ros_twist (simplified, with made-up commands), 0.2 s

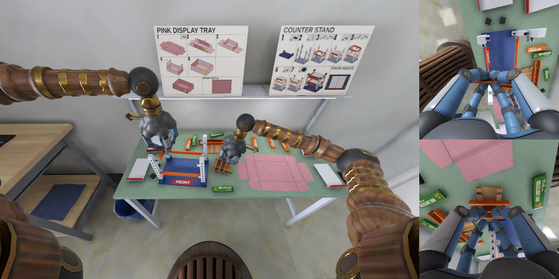R 612 -107 98, 6 18 -98, -43 89 14, 20, tips 0 -19 179, 20 0 179, 0 20 179, -20 0 179. L 518 192 307, 1 1 -100, 83 57 1, 7, tips 0 14 178, 13 1 178, -1 -13 178, -13 -1 178. Base. Head 0 46. Camera 117 0 765, 69 0 -72, 0 -100 0

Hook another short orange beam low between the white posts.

right_twist: {linear: {x: 0.000, y: 0.000, z: 0.000}, angular: {x: 0.00, y: 0.00, z: 0.00}}
right_gripper: {position: 0.020}
right_thumb: {thumb_x: 0.000, thumb_y: 0.000, thumb_z: 0.000}
right_index: {index_x: 0.000, index_y: 0.000, index_z: 0.000}
right_middle: {middle_x: 0.000, middle_y: 0.000, middle_z: 0.000}
right_ring: {ring_x: 0.000, ring_y: 0.000, ring_z: 0.000}
left_twist: {linear: {x: 0.123, y: 0.249, z: -0.050}, angular: {x: 0.05, y: 0.14, z: 0.08}}
left_gripper: {position: 0.000}
left_thumb: {thumb_x: 0.000, thumb_y: 0.000, thumb_z: 0.000}
left_index: {index_x: 0.000, index_y: 0.000, index_z: 0.000}
left_middle: {middle_x: 0.000, middle_y: 0.000, middle_z: 0.000}
left_ring: {ring_x: 0.000, ring_y: 0.000, ring_z: 0.000}
cmd_vel: {linear: {x: 0.000, y: 0.000}, angular: {z: 0.00}}
head: {pan: 0.00, tilt: 0.00}
